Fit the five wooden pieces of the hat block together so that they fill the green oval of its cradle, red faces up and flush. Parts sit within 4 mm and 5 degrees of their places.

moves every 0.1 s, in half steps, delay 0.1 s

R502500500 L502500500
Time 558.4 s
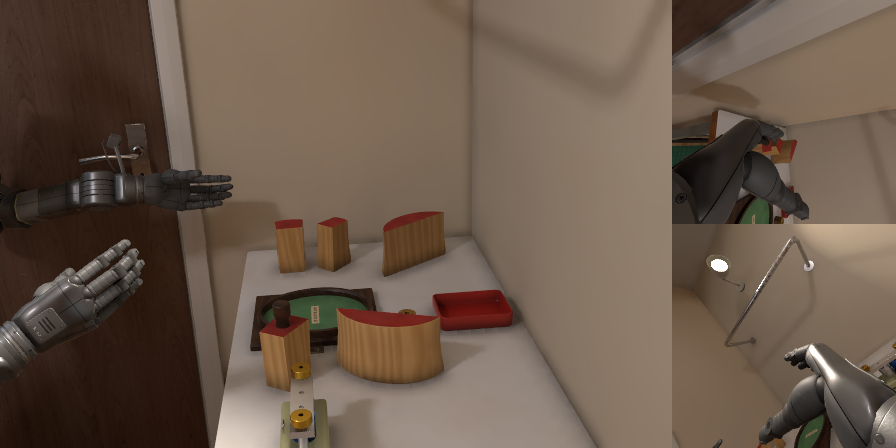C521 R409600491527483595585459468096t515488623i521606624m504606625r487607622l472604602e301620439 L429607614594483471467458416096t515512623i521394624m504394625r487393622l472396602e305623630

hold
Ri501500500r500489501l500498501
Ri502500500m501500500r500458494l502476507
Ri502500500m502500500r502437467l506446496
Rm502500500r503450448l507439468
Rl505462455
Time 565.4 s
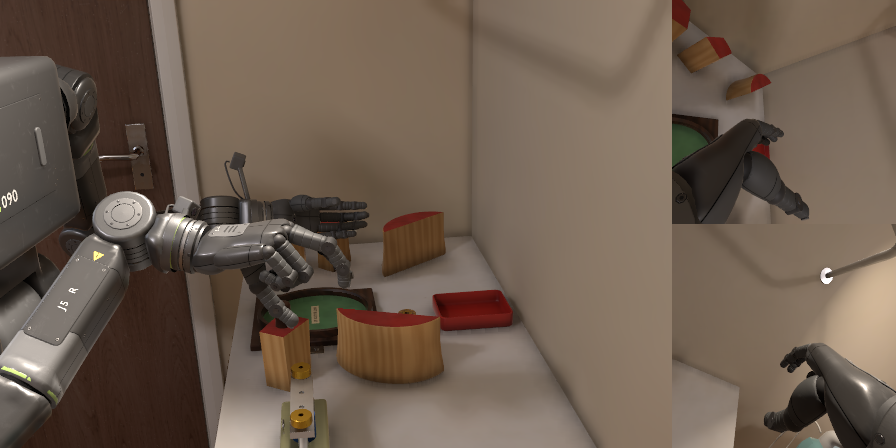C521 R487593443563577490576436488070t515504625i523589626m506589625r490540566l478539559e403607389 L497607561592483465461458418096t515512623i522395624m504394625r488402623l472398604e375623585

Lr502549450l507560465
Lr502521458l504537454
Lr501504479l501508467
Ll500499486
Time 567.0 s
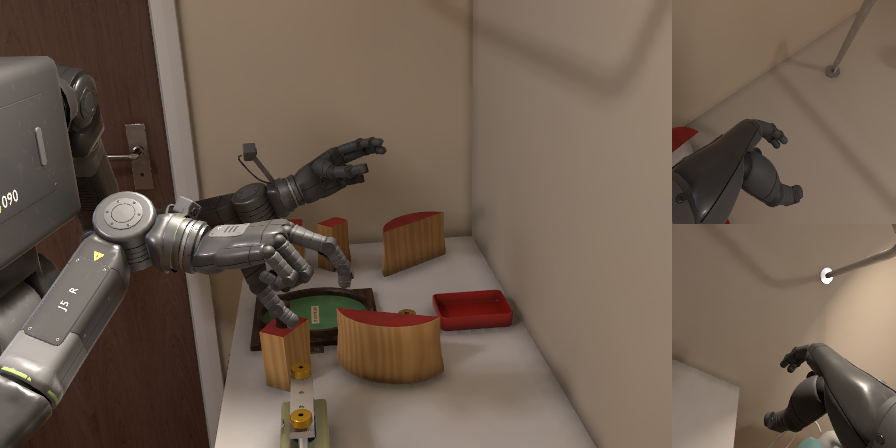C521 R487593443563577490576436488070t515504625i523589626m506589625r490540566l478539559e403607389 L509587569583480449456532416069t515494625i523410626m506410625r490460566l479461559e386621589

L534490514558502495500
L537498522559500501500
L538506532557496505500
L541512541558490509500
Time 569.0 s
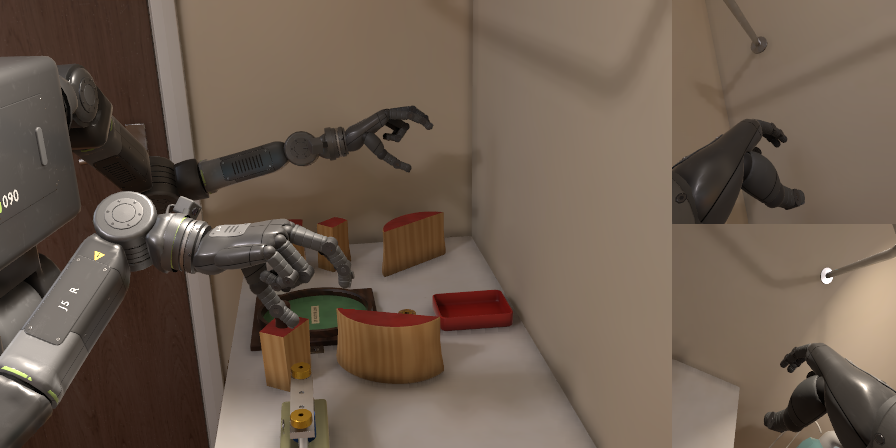C521 R487593443563577489576436488070t515504625i523589626m506589625r490540566l478539559e403607389 L531594606587547486451584478074t515498625i523408626m507408625r490460566l479461560e402608603

L470506504488488516500e507570412
L453512510483480522500e510572396
L441516515479472529500
L434518518476468533500
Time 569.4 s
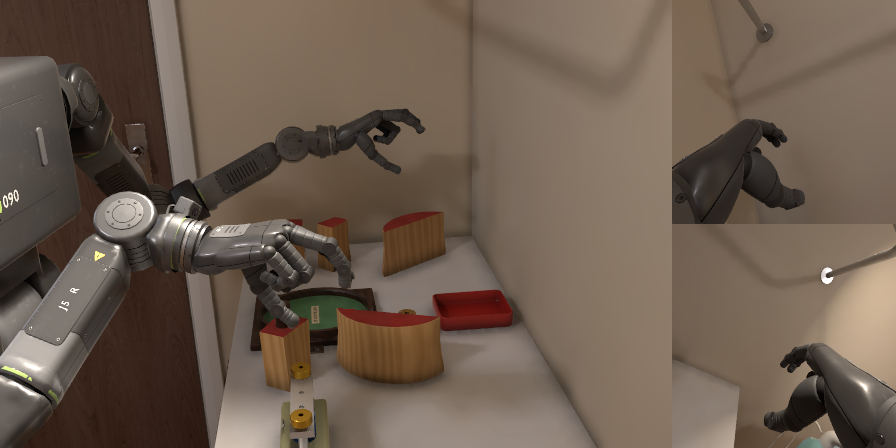C521 R488593443563577489576436488070t515504625i523589626m506589625r490540566l478539559e403607389 L524596608582557489444574464074t515498625i523408626m507408625r490460566l479461560e404622583

L432518520476466533500
L430520519478464531500
L432520518482460530500
L434518518484460530500
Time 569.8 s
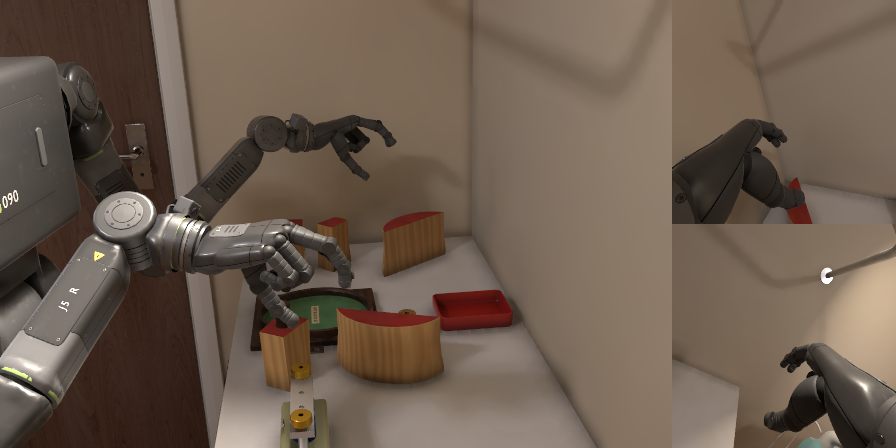C521 R487593443563577489576436488070t515504625i523589626m506589625r490540566l478539559e403607389 L508602613568573497442552438074t515498625i523408626m507408625r490460566l479461560e406627569

L433518516485458528500
L433518516487458526500e501502490
L433518516489456526500e496500502
L434518518491454525500e504498498
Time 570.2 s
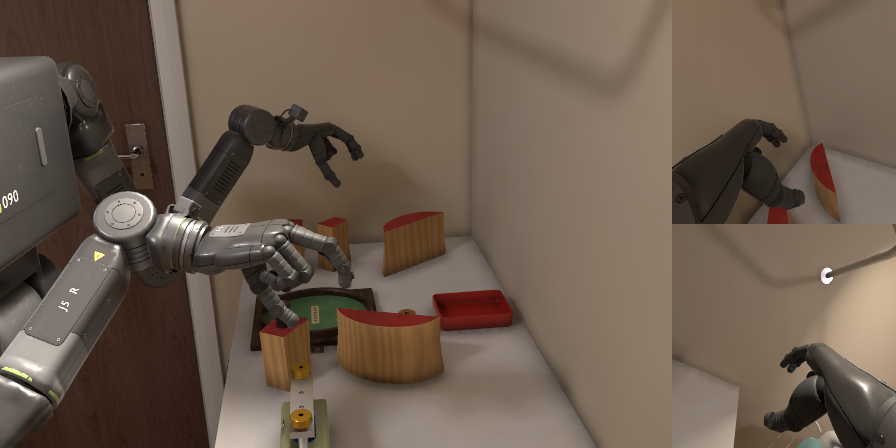C521 R488593443563577490576436488070t515504625i523589626m506589625r490540566l478539559e403607389 L493607617552585507456534417074t515498625i523408626m507408625r490460566l479461560e407628565

L436522518493454525500e507500489
L437524516497454523500e495500509
L437528516500454520500e485502512
L436536518502454520500e486504500
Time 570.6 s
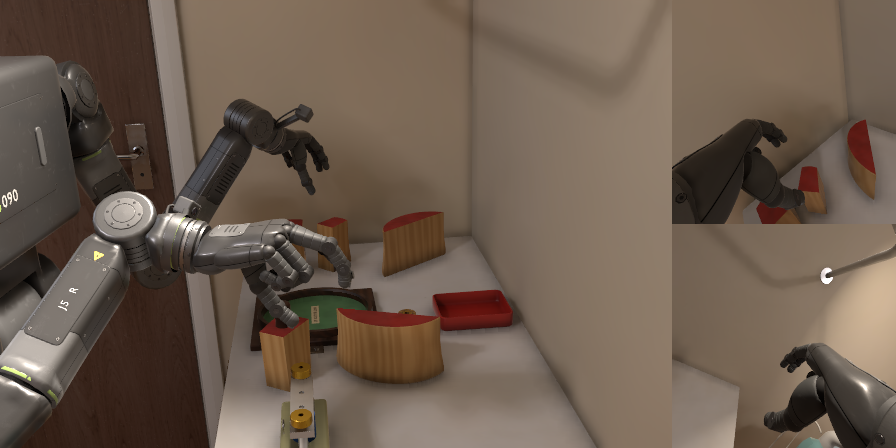C521 R487593443563577490576436488070t515504625i523589626m506589625r490540566l478539559e403608389 L478613622533593518484524404074t515498625i523408626m507408625r490460566l479461560e406628565

L444548517502458518500e484506486
L457556513502466514500e477508481
L473554507503478508500e476508483
L488544501502492504500e473506497
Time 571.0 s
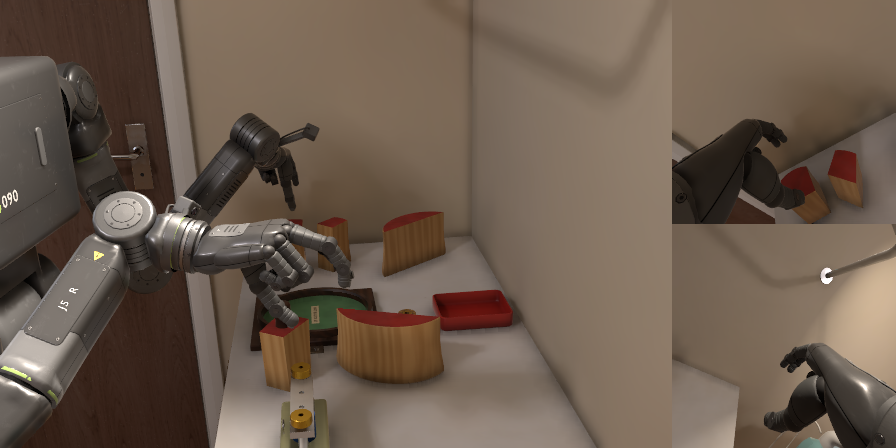C521 R487593443563577490576436488070t515504625i523589626m506589625r490540566l478539559e403607389 L466624625516595526509525403074t515498625i523408626m507408625r490460566l479461560e401630561

L496528500500498502500e477502513
L500510500e484498520
L500502500e492498515
hold
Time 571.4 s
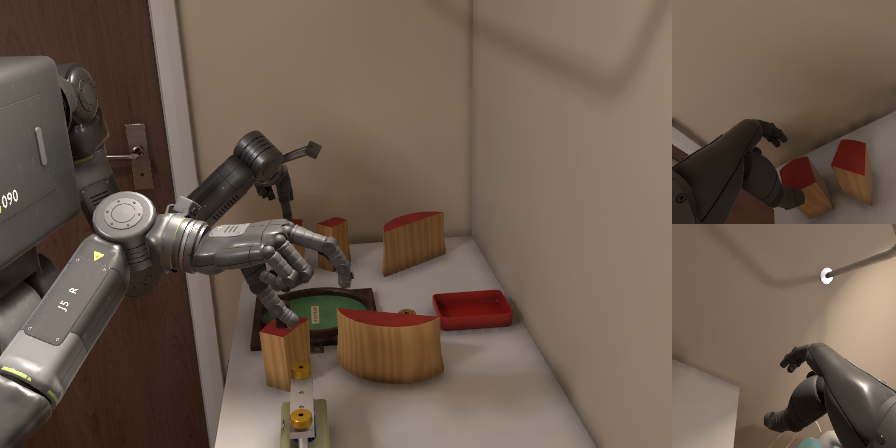C521 R487593443563577490576436488070t515504625i523589626m506589625r490540566l478539559e403607389 L465629626514595527511525404074t515498625i523408626m507408625r490460566l479461560e397630564

hold
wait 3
L502496498
hold
hold
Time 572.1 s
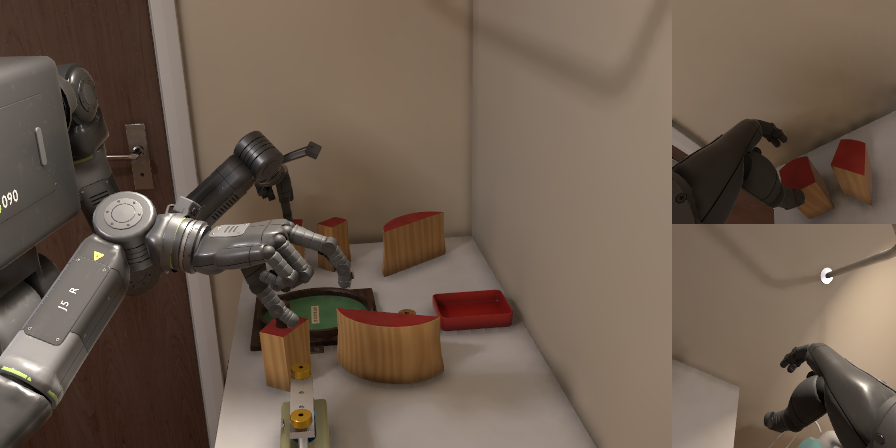C521 R487593443563577490576436488070t515504625i523589626m506589625r490540566l478539559e403607389 L465629626514595527511525404074t515498625i523408626m507408625r490460566l479461560e398630564

L500512498t500501500m500501500
L500526498t500498500i500501500m500502500e479502509
L498538498t500488500i500505500m499506499r500500498l500500498e468500518
L498542500t500499500i501500500m500501500r500500499l501500500e471500512
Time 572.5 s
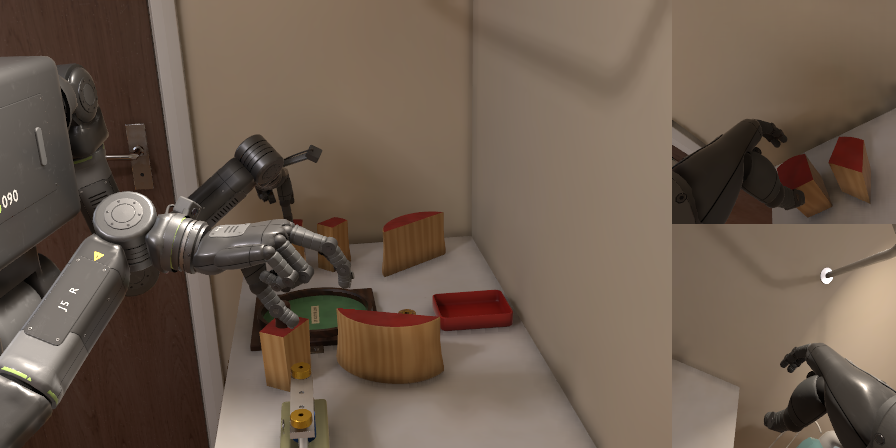C521 R487593443563577490576436488070t515504625i523589626m506589625r490540566l478539559e403607389 L465632625514595527510525404074t515498625i523408626m507409625r490460566l479461560e396630564

L498540500t500490500i500506500m500505500r500500498l500500499e480502500
L500536498t500505500i500498500m500497501r500500501l500500501e483500506
L500522498e487498510
L500506500t500507499
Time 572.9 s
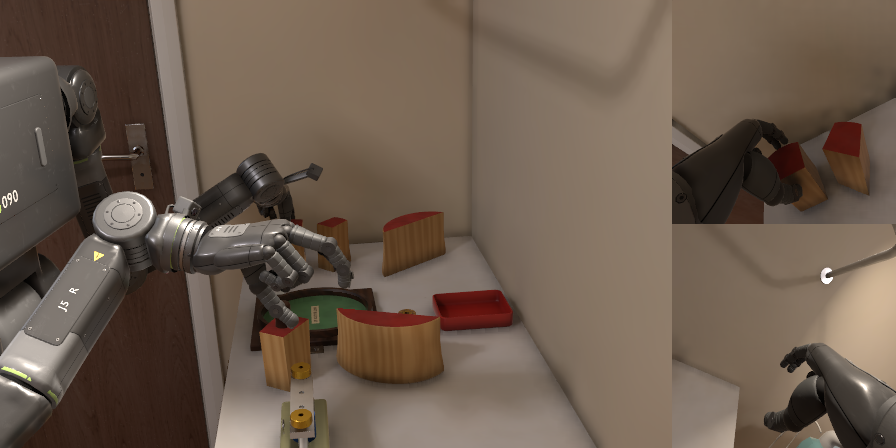C521 R487593443563577490576436488070t515504625i523589626m506589625r490540566l478539559e403608389 L465641625514595527511525404062t515490625i524413626m506413625r490460565l479461559e390630566

hold
L500500498
hold
hold
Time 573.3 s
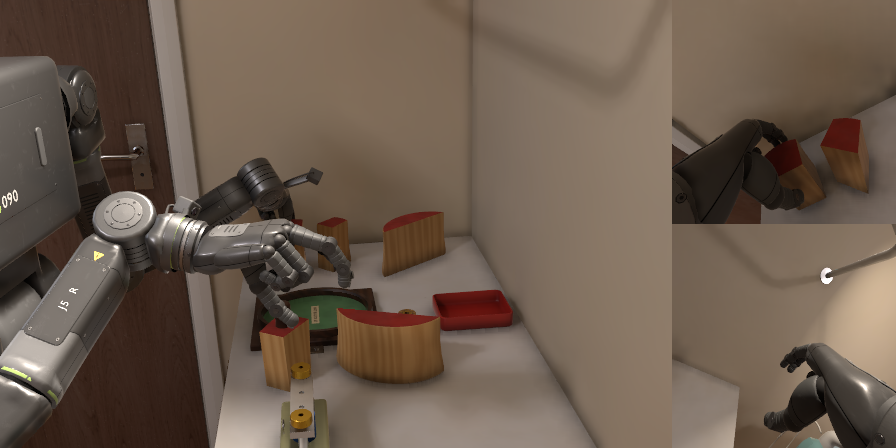C521 R487593443563577490576436488070t515504625i523589626m506589625r490540566l478539559e403607389 L465642625514595527510525404072t515497624i524409626m506409626r490460566l478461560e390630567

Lt500496500i500501499m500502499
Lt500493500i500504499m500505499
Li500505500m500505500
Lt500494500i500506500m500505500
Lt500495500i500506500m500505500
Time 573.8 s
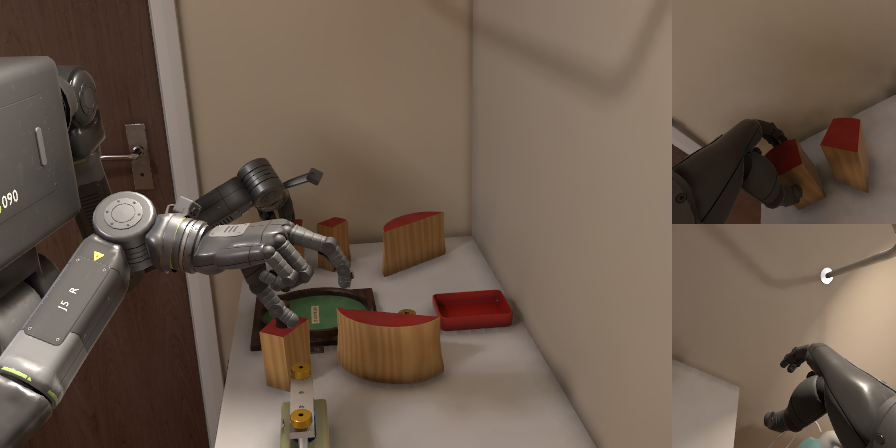C521 R487593443563577490576436488070t515504625i523589626m506589625r490540566l478539559e403607389 L465642625514595527510525404060t515490624i523415625m506415625r490460566l478461560e390630567

Lt500495500i500505500m500505500
Lt500501500i500501500m500505500
Lt500492500i500504500m500503500
Lt502475496i499512499m500510498r500500497l501500498
Lt503459489i499519497m500517495
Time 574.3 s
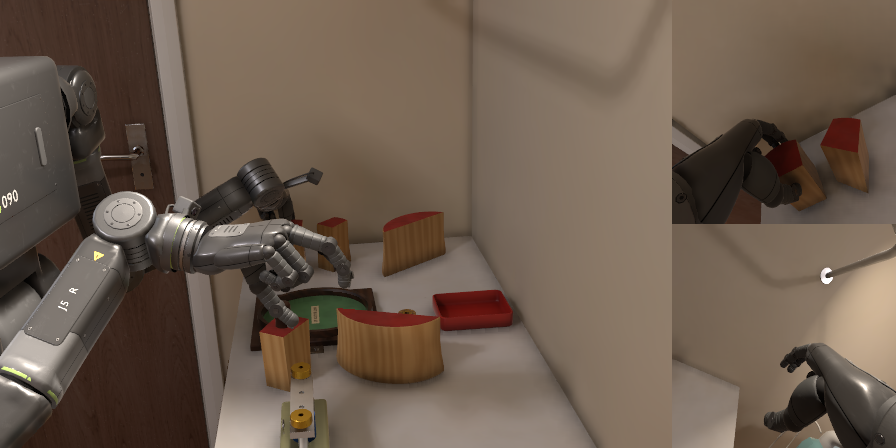C521 R487593443563577490576436488070t515504625i523589626m506589625r490540566l478539559e403607389 L465642625514595527510525404054t515487624i524418625m506418625r490460565l479461559e390630567

L500496500t504458487i498522496m499520494r500500497l501500497
L500484500t504457487i498524496m499522494r500500497
L502468500r500500497l500500498
L502440498t504457486r500500497l500500498
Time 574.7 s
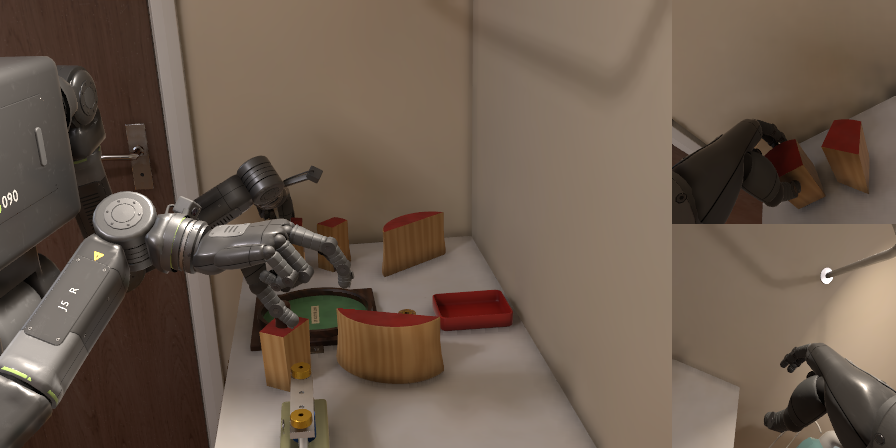C521 R487593443563577490576436488070t515504625i523589626m506589625r490540566l478539559e403607389 L465639626514595526510525404051t515486625i523420625m506420625r490460562l479461556e391630567

L502418496r500500497l500500498
L505406487500508500500e534488528
L509406477500518502500r500499497l500499498e530486531
L519418455500532502500e523488523
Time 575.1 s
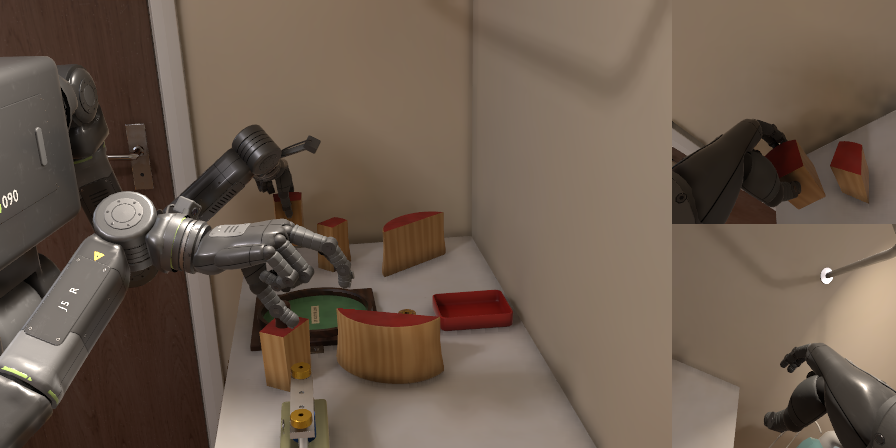C521 R487593443563577490576436488070t515504625i523589626m506589625r490540566l478539559e403607389 L466621623516595526504525403051t515486625i523420625m506420625r490460559l479460554e397628572

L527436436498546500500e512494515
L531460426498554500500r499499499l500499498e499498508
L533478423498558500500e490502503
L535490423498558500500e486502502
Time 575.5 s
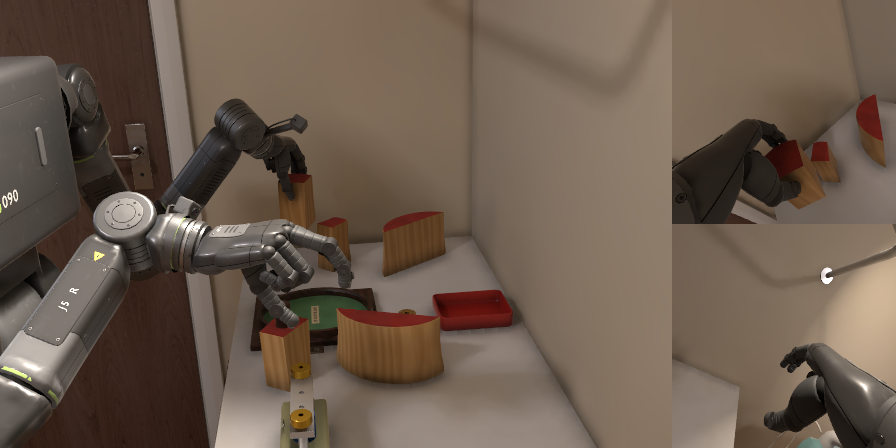C521 R487593443563577489576436488070t515504625i523589626m506589625r490540566l478539559e403607389 L473612608523596517468524408051t515486625i523420625m506420625r490459557l478459551e398627574

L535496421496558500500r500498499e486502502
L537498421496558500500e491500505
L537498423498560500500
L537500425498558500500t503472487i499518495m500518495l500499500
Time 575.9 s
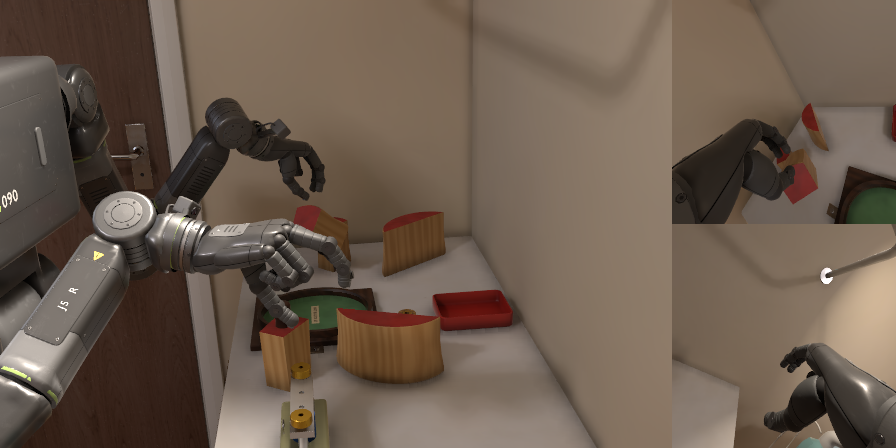C521 R487593443563577490576436488070t515504625i523589626m506589625r490540566l478539559e403607389 L481611591527596505432523430000t518449614i522440622m505438620r490457556l478459551e396627575

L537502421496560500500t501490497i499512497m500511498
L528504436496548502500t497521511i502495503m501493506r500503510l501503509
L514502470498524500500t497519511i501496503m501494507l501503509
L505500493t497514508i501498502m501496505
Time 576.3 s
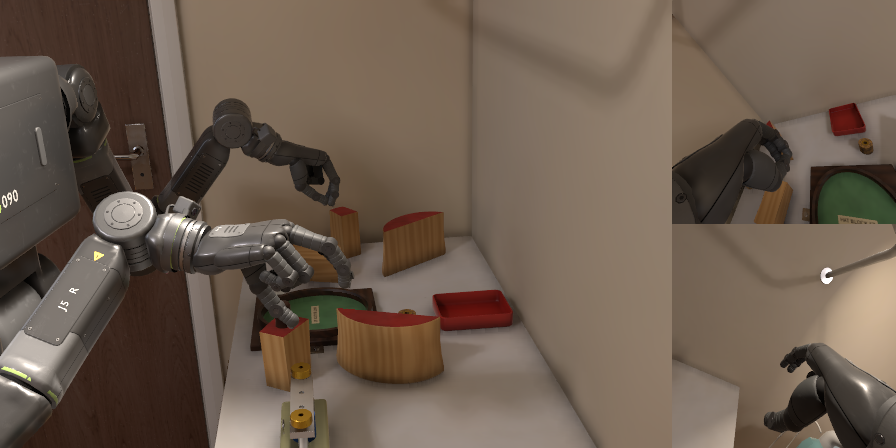C521 R487593443563577490576436488070t515504625i523589626m506589625r490540566l478539559e403607389 L486612578526596495413521455006t516460622i523437624m506439624r490460564l479461558e398626577

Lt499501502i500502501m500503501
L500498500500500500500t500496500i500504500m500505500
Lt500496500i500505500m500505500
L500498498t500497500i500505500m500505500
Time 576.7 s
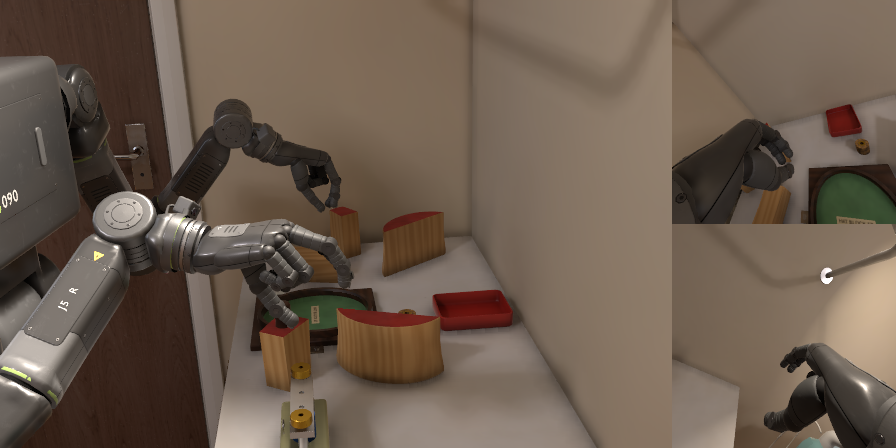C521 R487593443563577490576436488070t515504625i523589626m506589625r490540566l478539559e403607389 L486611579526596495413521456004t515461624i523440625m506443625r490460566l479461560e398626577

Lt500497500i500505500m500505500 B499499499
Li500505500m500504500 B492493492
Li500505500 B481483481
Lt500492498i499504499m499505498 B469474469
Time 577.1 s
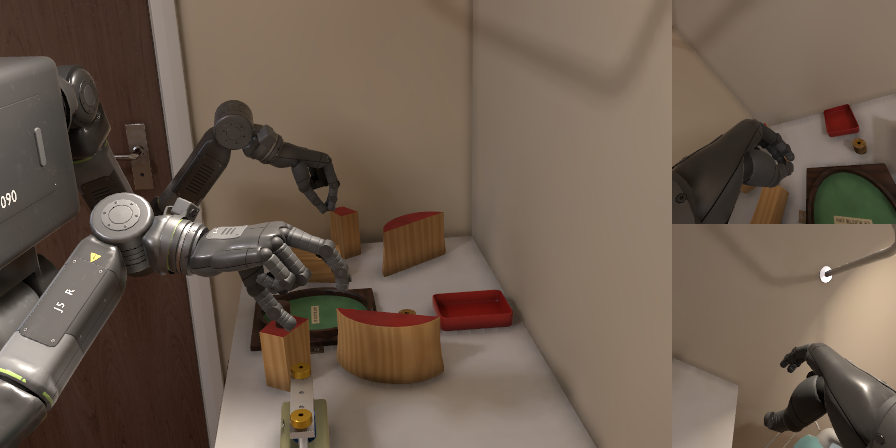C521 R484594439563577488576436486070t515504625i523589626m506589625r490540566l478539559e396607386 L486613574526596493412520458000t515458624i524446626m507448626r490460566l479461560e396626574

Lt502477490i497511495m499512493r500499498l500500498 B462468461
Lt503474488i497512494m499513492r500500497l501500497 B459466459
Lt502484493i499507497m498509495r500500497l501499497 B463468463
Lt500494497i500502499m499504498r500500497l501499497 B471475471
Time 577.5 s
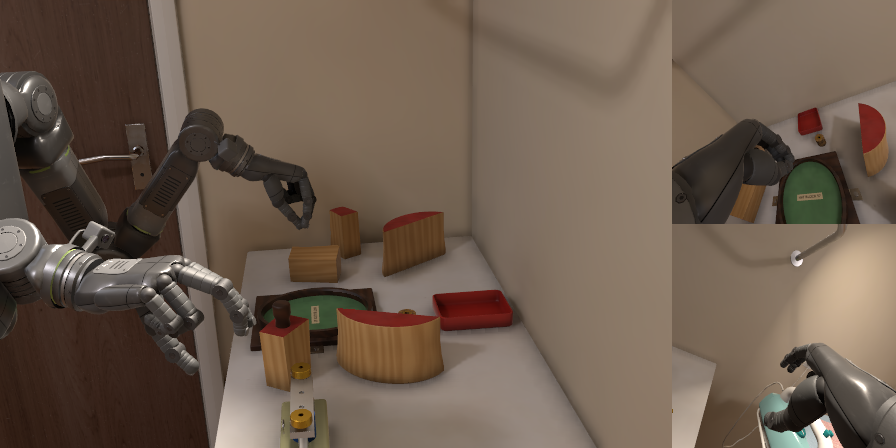C521 R458593416562576482573436478070t515504625i523589626m506589625r490540566l478539559e372607375 L475611551526596491408522467000t515454623i523448625m505451624r490460564l479461557e389626563

Lt500501500i501500500m502498501r500500497 B484486483
Lr500500497l500500498
Lr500499498l500500498
Lt499499499
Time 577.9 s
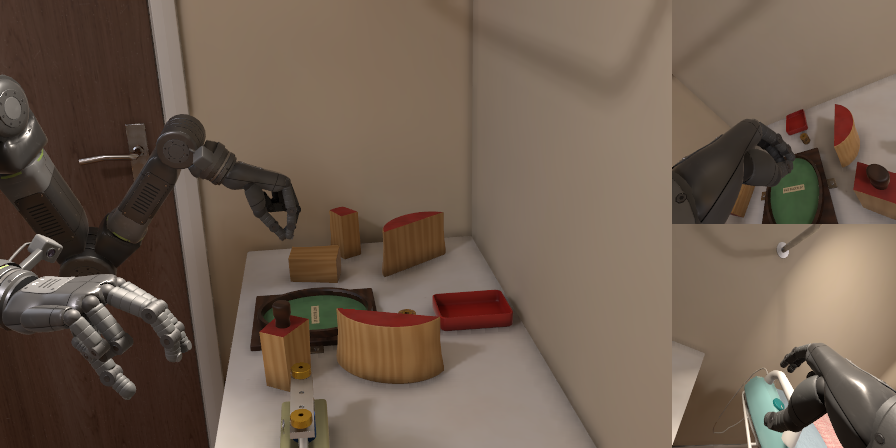C521 R450593409561577479572436475070t515504625i523589626m506589625r490540566l478539559e357607371 L472612543525596490407521471000t516456623i525446625m506450625r490459560l479460554e384626557

Lr500499500l500499500
Li499501499l500500501
hold
hold
